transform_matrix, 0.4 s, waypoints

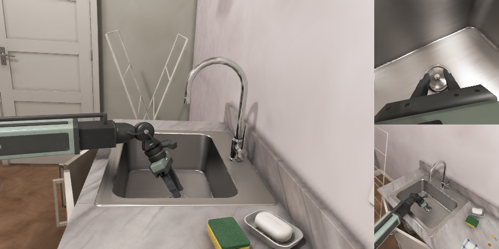R 128 -731 783, -18 -50 -84, -96 29 3, 42. Camera -833 -579 1375, 93 -16 -32, -15 -99 7
matrix: -0.231 -0.955 -0.185 0.128 -0.813 0.294 -0.503 -0.731 0.535 0.034 -0.844 0.783; gripper: 0.042

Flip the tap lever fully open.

matrix: 0.159 -0.982 -0.097 0.100 -0.664 -0.034 -0.747 -0.754 0.731 0.183 -0.657 0.830
